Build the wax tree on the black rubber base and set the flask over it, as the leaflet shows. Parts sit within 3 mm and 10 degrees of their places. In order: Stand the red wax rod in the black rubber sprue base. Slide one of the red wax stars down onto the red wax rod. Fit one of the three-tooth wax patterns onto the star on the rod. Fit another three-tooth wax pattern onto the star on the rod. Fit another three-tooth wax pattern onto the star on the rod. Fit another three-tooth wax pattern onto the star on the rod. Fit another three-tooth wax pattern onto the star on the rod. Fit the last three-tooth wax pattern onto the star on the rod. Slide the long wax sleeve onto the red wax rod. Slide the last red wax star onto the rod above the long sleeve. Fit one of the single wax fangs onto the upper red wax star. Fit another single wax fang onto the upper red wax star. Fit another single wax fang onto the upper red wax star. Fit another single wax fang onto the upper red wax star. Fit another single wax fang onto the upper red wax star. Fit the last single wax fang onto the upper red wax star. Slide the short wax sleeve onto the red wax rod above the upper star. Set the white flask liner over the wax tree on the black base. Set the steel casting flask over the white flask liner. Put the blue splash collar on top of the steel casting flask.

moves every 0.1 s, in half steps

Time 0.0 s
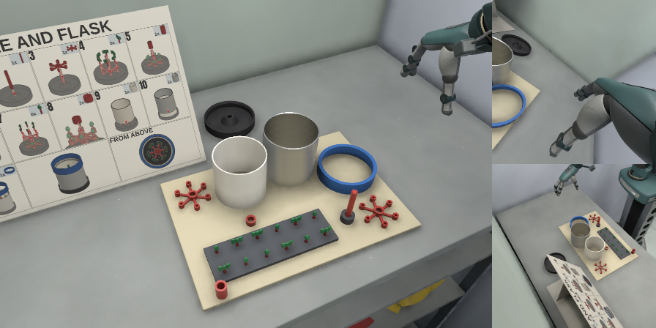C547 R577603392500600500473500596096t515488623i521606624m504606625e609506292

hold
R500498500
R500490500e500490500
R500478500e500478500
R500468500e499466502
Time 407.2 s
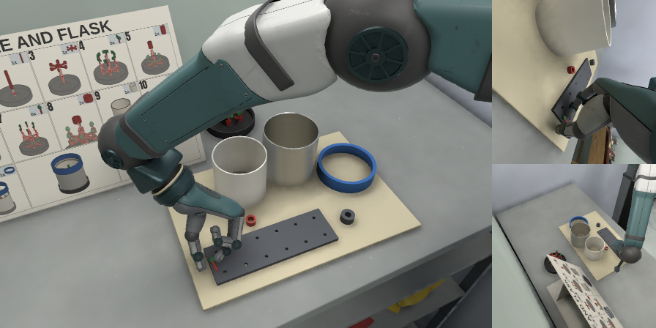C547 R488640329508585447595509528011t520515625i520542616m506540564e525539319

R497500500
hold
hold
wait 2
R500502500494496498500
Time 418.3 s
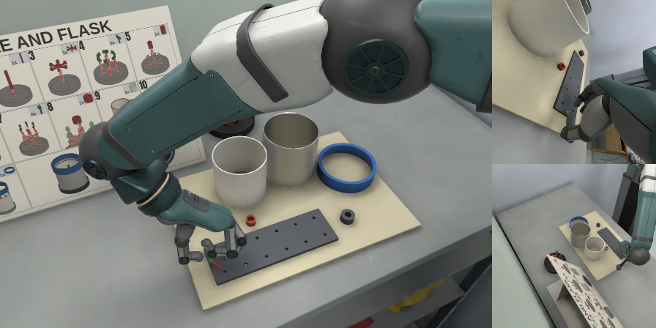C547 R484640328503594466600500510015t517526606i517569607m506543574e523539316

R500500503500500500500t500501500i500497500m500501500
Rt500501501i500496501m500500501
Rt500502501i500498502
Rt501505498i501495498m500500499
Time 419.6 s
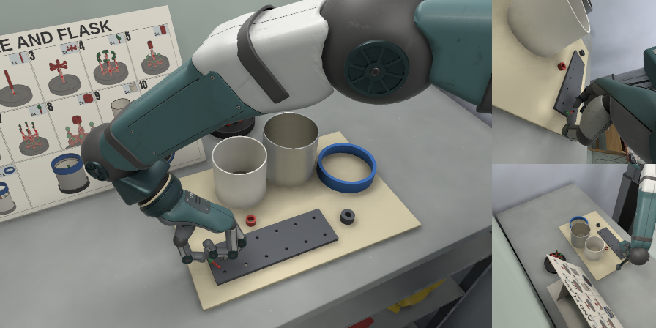C547 R484641328503594466600500510009t518530606i518564608m506543574e523539316

R502508501
R500508500
R500508500
hold
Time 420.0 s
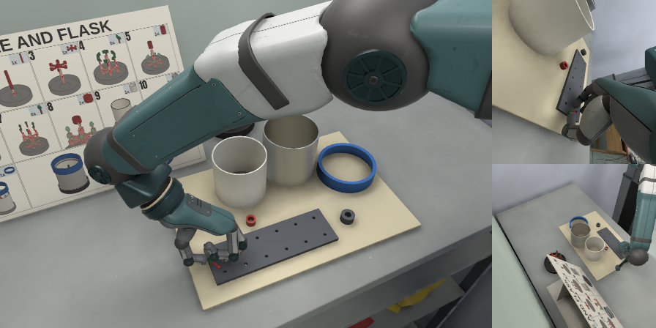C547 R485643328503594466600500510009t518530606i518564608m506543574e524541316

hold
R500500500
hold
R501500498
R503500497
R505500494
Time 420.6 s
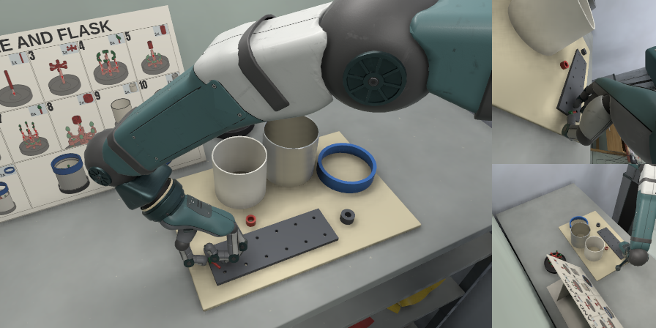C547 R485643328503594466600500510009t518530606i518564608m506543574e524541316

R506500492
R505498494
R505500497
R504500501
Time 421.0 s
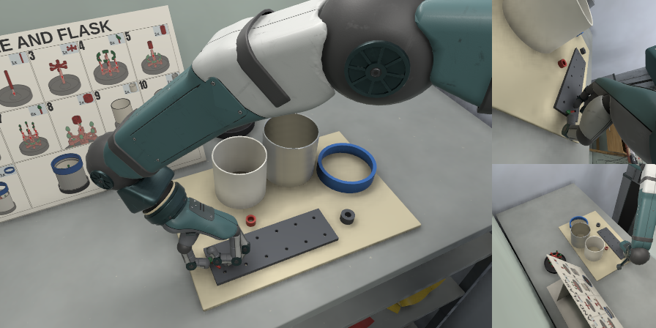C547 R486643326504594466599500510009t518530606i518564608m506543574e523539315

R505500504
R503500505
R502500507
R502500507500502500500
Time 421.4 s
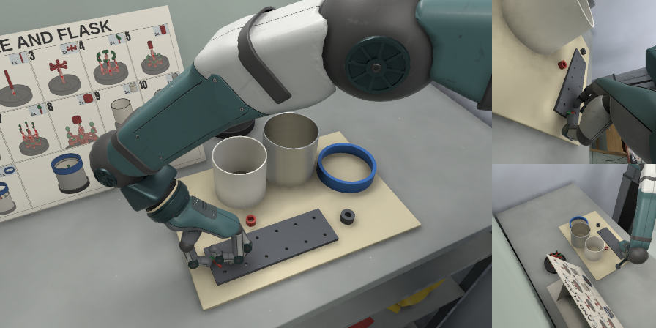C547 R486643327503594466600500510009t518530606i518564608m506543574e523538316

R505498507
R505498507500502500500
R503500505
R503500505500502500500
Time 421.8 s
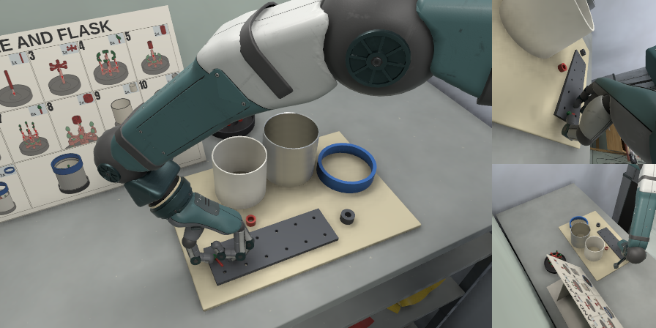C547 R487643329503594466600500508009t518530606i518564608m506543574e524538317

R505500507
hold
hold
R498500499
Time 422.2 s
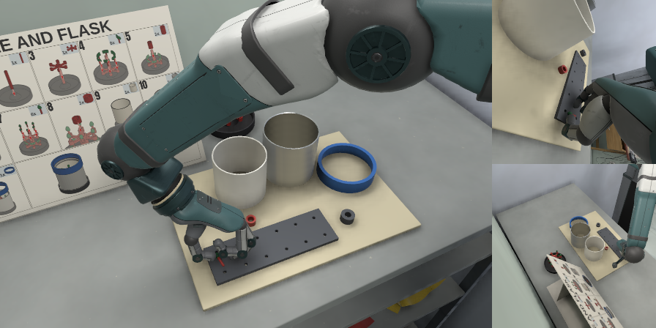C547 R488643330503594466600500508009t518530606i518564608m506543574e524538318

R494500498
R491500498
hold
hold
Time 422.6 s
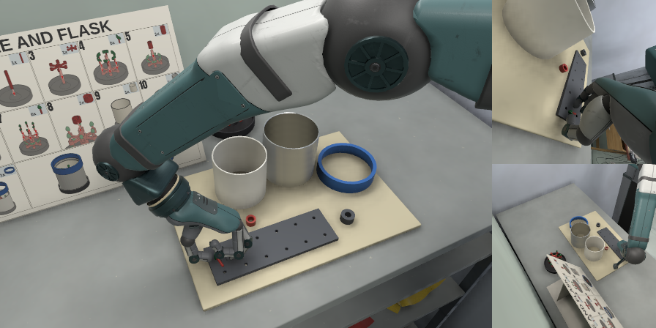C547 R487643329503594466600500508009t518530606i518564608m506543574e524539317

hold
R499500494500498500500
R498500490
R498500490500498500500
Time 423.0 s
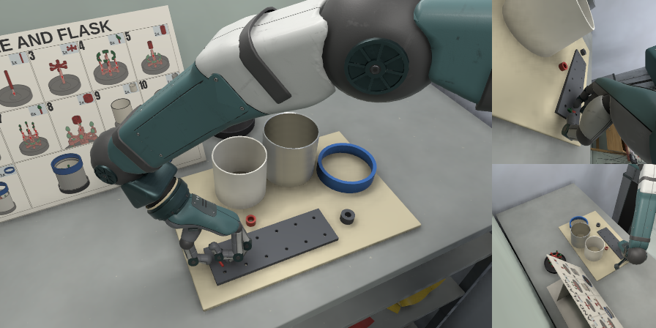C547 R486643328503594466600500509009t518530606i518564608m506543574e524539316

R498500490500498500500
R498500493
R495498496500498500500
R494498498
